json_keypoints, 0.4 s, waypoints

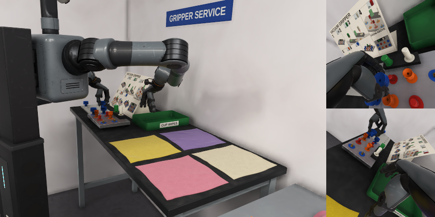R 488 -136 147, -1 1 -100, 34 94 1, 96, tips 17 -13 122, 29 106 123, 6 107 125, -18 107 121. L 454 200 123, 0 0 -100, -99 -14 0, 31, tips 17 -22 123, 25 -69 125, 6 -69 125, -14 -43 56. Base. Camera -471 -973 452, 77 59 -24, 62 -79 4
{"right": {"points": [489.4, -137.0, 267.2, 468.6, -190.3, 146.8, 508.4, -81.4, 147.6], "thumb": [16.9, -12.7, 121.9], "index": [29.1, 106.0, 123.5], "middle": [5.6, 107.0, 124.6], "ring": [-18.0, 106.8, 121.1]}, "left": {"points": [453.8, 199.5, 243.0, 428.7, 196.5, 123.0, 478.9, 203.4, 123.0], "thumb": [16.6, -21.9, 123.2], "index": [25.5, -68.6, 125.0], "middle": [5.6, -69.4, 124.5], "ring": [-13.6, -43.0, 56.0]}, "base": [0.0, 0.0, 0.000]}

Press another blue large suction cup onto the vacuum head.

{"right": {"points": [489.0, -136.9, 267.5, 468.3, -190.2, 147.1, 508.0, -81.2, 147.9], "thumb": [16.8, -12.7, 121.9]}, "left": {"points": [388.0, 111.8, 240.4, 370.8, 109.9, 120.3, 405.7, 113.1, 120.4], "thumb": [21.1, -56.7, 111.1], "index": [24.5, -51.3, 119.8], "middle": [5.6, -52.8, 118.0], "ring": [-13.5, -43.1, 55.9]}}
